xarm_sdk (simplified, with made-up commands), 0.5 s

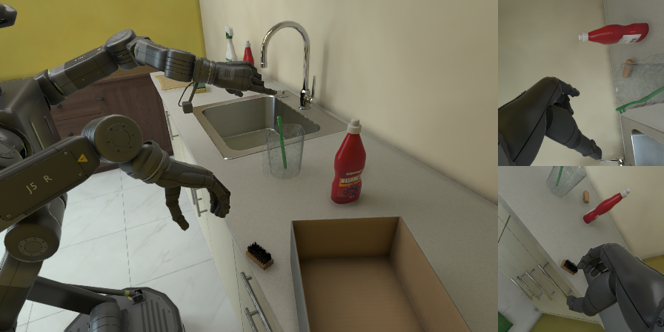R 373 -414 154, 5 -17 -98, 97 26 0, 51, tips 15 14 124, 21 80 125, 4 80 125, -12 80 122, -27 82 109. L 632 -95 257, 73 39 -56, -57 80 -19, 69, tips 15 12 123, 15 -101 125, 7 -44 74, -10 -40 66, -22 -39 59. Camera 314 -876 541, 29 80 -53, 93 -37 -6
right.set_servo_cartesian([372.6, -413.7, 153.5, 179.7, 10.4, 104.8])
right.set_gripper_position(452)
right.move_thumb(15.2, 13.8, 124.0)
right.move_index(21.0, 79.6, 125.2)
right.move_middle(4.0, 80.1, 125.1)
right.move_ring(-12.4, 80.4, 121.7)
right.move_little(-27.3, 82.2, 109.3)
left.set_servo_cartesian([632.1, -95.1, 256.8, -161.3, 53.7, -129.4])
left.set_gripper_position(614)
left.move_thumb(15.2, 11.9, 123.1)
left.move_index(15.5, -101.3, 125.1)
left.move_middle(6.6, -43.6, 73.6)
left.move_ring(-9.7, -39.9, 65.9)
left.move_little(-21.5, -38.6, 59.1)

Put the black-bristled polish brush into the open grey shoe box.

right.set_servo_cartesian([471.8, -424.7, 93.6, 180.1, 13.8, 109.3])
right.set_gripper_position(453)
right.move_thumb(14.5, 13.5, 123.8)
right.move_index(21.0, 79.7, 125.1)
right.move_middle(4.1, 80.3, 124.8)
right.move_ring(-12.5, 80.2, 121.7)
right.move_little(-27.1, 82.8, 109.3)
left.set_servo_cartesian([632.5, -94.8, 257.2, -161.5, 53.7, -129.5])
left.set_gripper_position(619)
left.move_thumb(15.2, 12.4, 123.0)
left.move_index(15.4, -104.8, 123.9)
left.move_middle(6.6, -43.6, 73.7)
left.move_ring(-9.8, -39.9, 66.0)
left.move_little(-21.4, -38.6, 59.0)
